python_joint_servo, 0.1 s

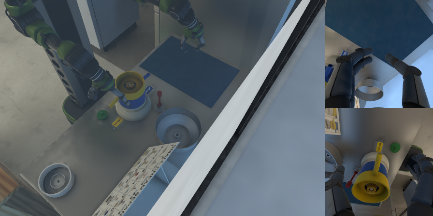R joints 6 -7 107 18 -63 153, 490 -236 989, 2 1 -100, -95 -30 -2, 126, tips 0 -87 138, 12 86 140, -12 86 139. L joints -4 13 84 -24 -64 -141, 608 221 984, 1 0 -100, 86 51 1, 28, tips 0 23 145, 12 -22 146, -12 -22 146. Torso joints 821. Base. Camera 1004 -580 1844, -31 44 -85, 81 58 1
right.servo_j([0.113, -0.116, 1.872, 0.306, -1.099, 2.676])
right.gripper.move(0.126)
right.move_thumb(0.000, -0.087, 0.138)
right.move_index(0.012, 0.086, 0.140)
right.move_middle(-0.012, 0.086, 0.139)
left.servo_j([-0.077, 0.225, 1.460, -0.425, -1.114, -2.453])
left.gripper.move(0.028)
left.move_thumb(0.000, 0.023, 0.145)
left.move_index(0.012, -0.022, 0.146)
left.move_middle(-0.012, -0.022, 0.146)
torso.move(0.821)
base.move(0.000, 0.000, 0.000)

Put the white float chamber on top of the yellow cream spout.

right.servo_j([0.269, -0.099, 1.802, 0.303, -1.051, 2.658])
right.move_thumb(0.000, -0.088, 0.138)
left.servo_j([-0.077, 0.226, 1.460, -0.426, -1.114, -2.453])
left.move_thumb(0.000, 0.024, 0.145)
left.move_index(0.012, -0.022, 0.147)
